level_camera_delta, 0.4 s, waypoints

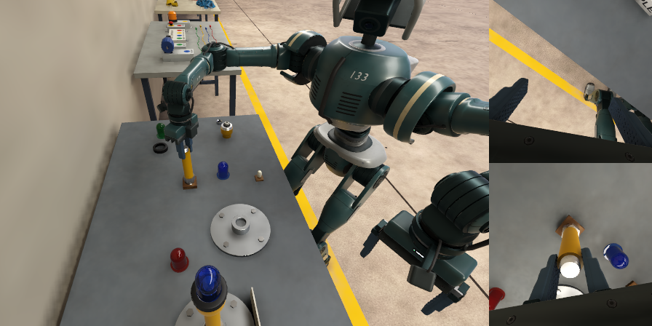R -171 529 646, 0 100 1, 42 -1 91, 30. L 291 439 203, 0 100 0, -57 0 82, 110. Base. Camera 684, 3 66 75, 100 -4 0

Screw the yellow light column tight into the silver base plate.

R506488493500496500490 L500500500 B500500500
